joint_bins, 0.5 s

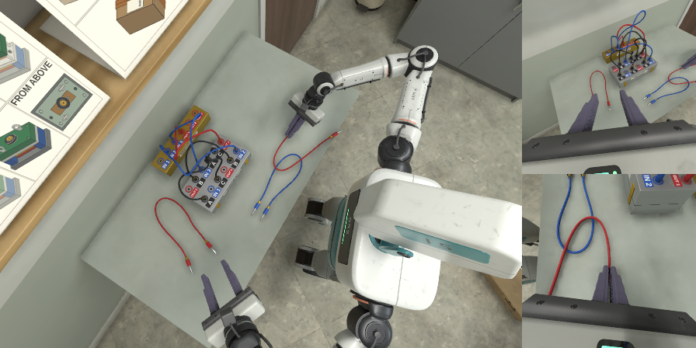R joints 69 100 -82 123 -73 54 -43, 363 -338 16, 27 43 -86, 85 -53 0, 5. L joints 90 64 -46 116 -81 86 16, 467 205 317, 54 -45 -71, -64 -77 0, 50. Torso joints 326. Base. Camera 371 91 1085, 6 -22 -97, -97 -24 0

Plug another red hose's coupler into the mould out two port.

135 134 141 134 140 140 131 1 128 129 128 128 128 128 128 100 128 128 128 128
